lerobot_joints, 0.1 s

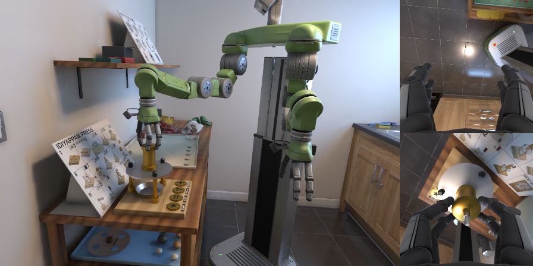R joints -16 45 36 24 129 135 -123, 650 -33 1081, -2 -1 -100, -2 -100 1, 43, tips 19 -30 147, 18 30 147, -18 30 147, -18 -30 147. L joints 38 -35 86 65 66 -155 81, 357 411 1026, 0 0 -100, -61 -79 0, 126, tips 18 74 147, 18 -74 146, -18 -74 147, -18 74 147. Torso joints 809. Base. Camera 1027 808 1378, -57 -78 -26, -81 58 4
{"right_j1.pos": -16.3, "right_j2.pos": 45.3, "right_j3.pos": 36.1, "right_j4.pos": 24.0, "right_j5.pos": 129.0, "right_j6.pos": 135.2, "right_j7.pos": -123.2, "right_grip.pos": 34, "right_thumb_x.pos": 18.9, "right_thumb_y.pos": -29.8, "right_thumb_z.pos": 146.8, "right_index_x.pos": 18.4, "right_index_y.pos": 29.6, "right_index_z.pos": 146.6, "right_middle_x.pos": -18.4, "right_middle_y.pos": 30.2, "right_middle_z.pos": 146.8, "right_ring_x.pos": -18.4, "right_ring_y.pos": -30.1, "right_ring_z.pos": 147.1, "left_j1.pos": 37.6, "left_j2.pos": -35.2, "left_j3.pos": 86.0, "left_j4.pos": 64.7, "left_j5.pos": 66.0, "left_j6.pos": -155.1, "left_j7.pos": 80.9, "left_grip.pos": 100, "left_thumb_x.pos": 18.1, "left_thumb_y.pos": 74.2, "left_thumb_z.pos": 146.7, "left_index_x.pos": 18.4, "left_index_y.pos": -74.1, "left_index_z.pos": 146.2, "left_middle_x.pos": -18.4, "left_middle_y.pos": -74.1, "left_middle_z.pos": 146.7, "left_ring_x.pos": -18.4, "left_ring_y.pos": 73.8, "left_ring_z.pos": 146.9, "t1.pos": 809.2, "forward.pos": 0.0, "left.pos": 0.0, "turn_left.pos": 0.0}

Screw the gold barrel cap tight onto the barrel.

{"right_j1.pos": -16.2, "right_j2.pos": 45.7, "right_j3.pos": 34.2, "right_j4.pos": 26.2, "right_j5.pos": 128.3, "right_j6.pos": 136.5, "right_j7.pos": -112.6, "right_grip.pos": 21, "right_thumb_x.pos": 18.9, "right_thumb_y.pos": -25.0, "right_thumb_z.pos": 145.2, "right_index_x.pos": 18.4, "right_index_y.pos": 22.2, "right_index_z.pos": 144.9, "right_middle_x.pos": -18.4, "right_middle_y.pos": 22.9, "right_middle_z.pos": 145.1, "right_ring_x.pos": -18.4, "right_ring_y.pos": -21.8, "right_ring_z.pos": 144.4, "left_j1.pos": 37.6, "left_j2.pos": -35.1, "left_j3.pos": 86.0, "left_j4.pos": 64.7, "left_j5.pos": 66.0, "left_j6.pos": -155.1, "left_j7.pos": 81.0, "left_grip.pos": 100, "left_thumb_x.pos": 18.1, "left_thumb_y.pos": 74.2, "left_thumb_z.pos": 146.3, "left_index_x.pos": 18.4, "left_index_y.pos": -74.6, "left_index_z.pos": 146.0, "left_middle_x.pos": -18.4, "left_middle_y.pos": -74.4, "left_middle_z.pos": 146.8, "left_ring_x.pos": -18.4, "left_ring_y.pos": 73.6, "left_ring_z.pos": 146.9, "t1.pos": 809.2, "forward.pos": 0.0, "left.pos": 0.0, "turn_left.pos": 0.0}
